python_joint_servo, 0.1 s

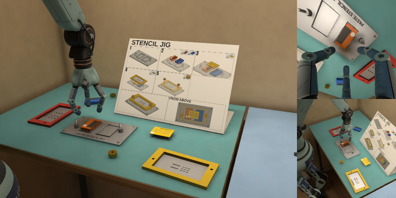R joints -36 18 123 -9 32 -98, 306 238 64, 0 0 -100, -79 62 0, 64, tips 0 -40 147, 34 20 147, -35 19 147. Torso joints 269. Base. Camera 187 -675 457, 33 87 -38, 93 -36 -2
arm.servo_j([-0.636, 0.316, 2.145, -0.160, 0.564, -1.711])
arm.gripper.move(0.064)
arm.move_thumb(0.000, -0.040, 0.147)
arm.move_index(0.034, 0.020, 0.147)
arm.move_middle(-0.035, 0.019, 0.147)
torso.move(0.269)
base.move(0.000, 0.000, 0.000)

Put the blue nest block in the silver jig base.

arm.servo_j([-0.702, 0.388, 2.019, -0.152, 0.619, -1.247])
arm.move_index(0.035, 0.020, 0.146)
arm.move_middle(-0.035, 0.020, 0.147)
